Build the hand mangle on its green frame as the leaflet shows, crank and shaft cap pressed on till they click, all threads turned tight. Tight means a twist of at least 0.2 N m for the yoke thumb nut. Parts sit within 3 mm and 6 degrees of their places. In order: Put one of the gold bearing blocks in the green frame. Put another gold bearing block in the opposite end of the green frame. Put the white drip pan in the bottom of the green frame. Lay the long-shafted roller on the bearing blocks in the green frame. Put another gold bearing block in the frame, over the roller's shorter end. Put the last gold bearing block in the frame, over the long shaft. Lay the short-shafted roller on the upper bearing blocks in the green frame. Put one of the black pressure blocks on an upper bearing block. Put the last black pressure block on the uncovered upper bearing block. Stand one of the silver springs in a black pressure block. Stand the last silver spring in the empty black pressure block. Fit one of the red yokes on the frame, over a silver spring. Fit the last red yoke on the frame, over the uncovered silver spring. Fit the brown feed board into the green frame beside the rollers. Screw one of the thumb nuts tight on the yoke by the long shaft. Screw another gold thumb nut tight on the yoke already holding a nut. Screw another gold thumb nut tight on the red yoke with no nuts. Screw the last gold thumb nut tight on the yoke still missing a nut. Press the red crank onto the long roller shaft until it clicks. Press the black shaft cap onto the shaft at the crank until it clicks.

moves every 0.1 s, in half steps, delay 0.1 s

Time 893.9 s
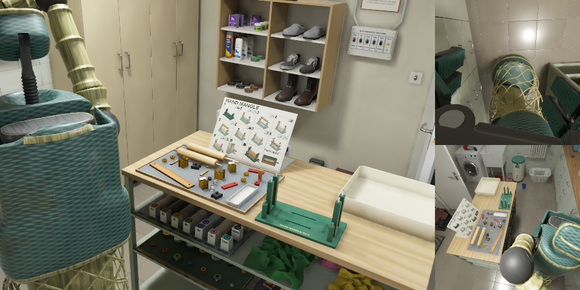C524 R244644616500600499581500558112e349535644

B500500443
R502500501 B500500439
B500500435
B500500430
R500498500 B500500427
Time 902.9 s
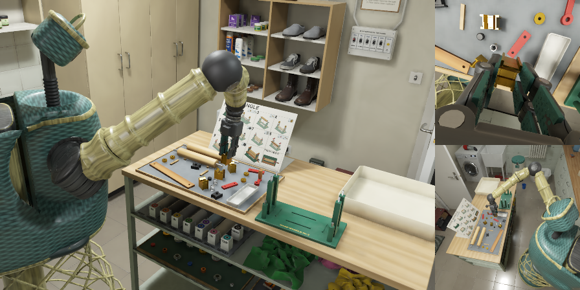C524 R522679627489599503582511444029e509570517

R578466428e515520424
R577466430501496503500
R575466433500494504500
R576464431500494504500e508518441
R579466430500496504500e509522444
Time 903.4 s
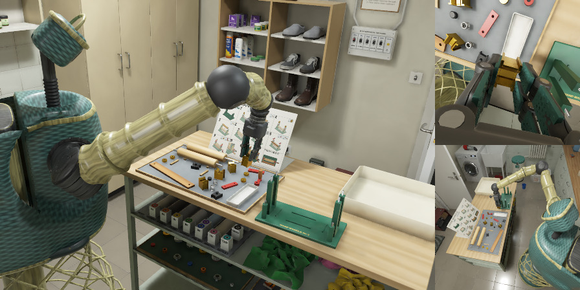C524 R543671608484599504584515448029e512575498

R579470430500496504500e508522450
R575474433501496503500
R567490440501496503500
R554508452
R532522474499498502500
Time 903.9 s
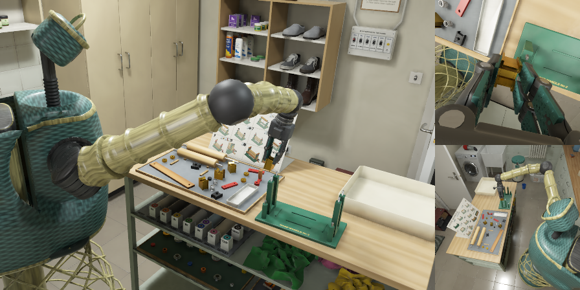C524 R563666590481598505585519451029e514581487

R511526492
R499520502e507514499
R495510504
R497504501
R498502499
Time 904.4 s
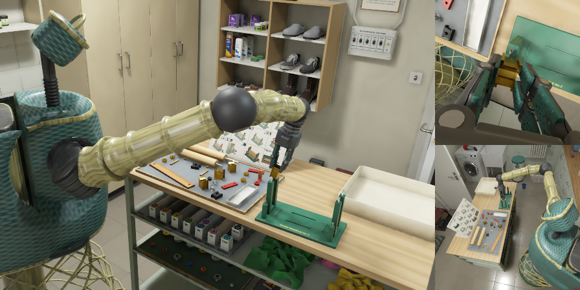C524 R565671588480598504585519452029e515584487

hold
hold
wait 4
R497496501
hold
hold
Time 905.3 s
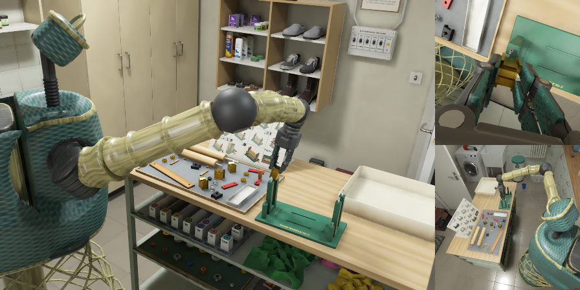C524 R565672587480598504585519452029e515584487

hold
R500500500502502501500
R498506499
R499508497
R498506499
R498500504
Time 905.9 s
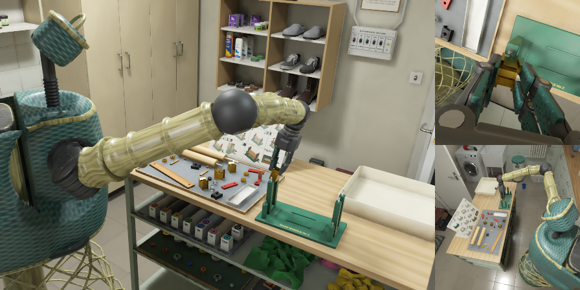C524 R565674587480598505585520451029e515584486

R499500506
R501500507
R501500507
R497498505502500501500
R495500506
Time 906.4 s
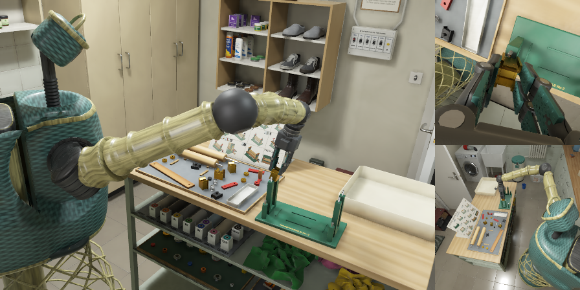C524 R565674588479598505585520451029e516585487

R493500505
R493498505
R491498504501500498500
R491500504501500494500
R489500503499500488500
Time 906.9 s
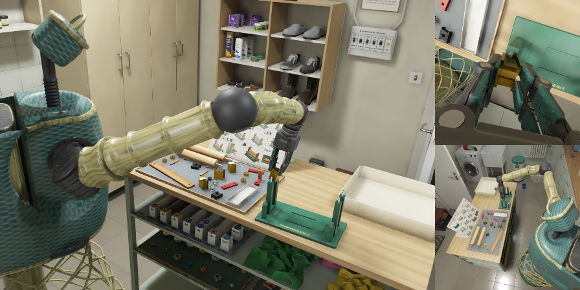C524 R565675588483598504585517450029e515583487

R489502503498500483500
R487504503497500480500
R489504503496500482500
R493500501498500490500
hold
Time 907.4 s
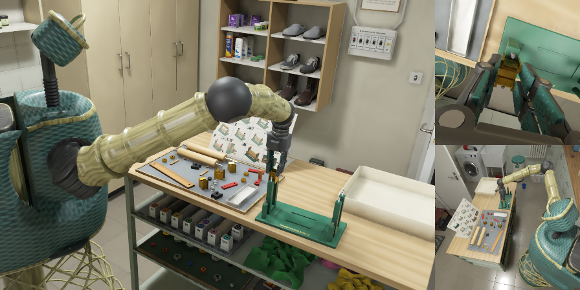C524 R562676588499600501587501450029e511577488

R498496499500500500500
hold
hold
hold
hold
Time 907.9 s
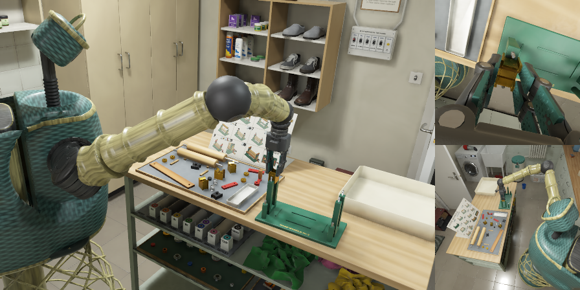C524 R562676588499600501587501450029e511577487

R499516502e509512500
R499540502
R499562502
R498574499
R498576499e519532512
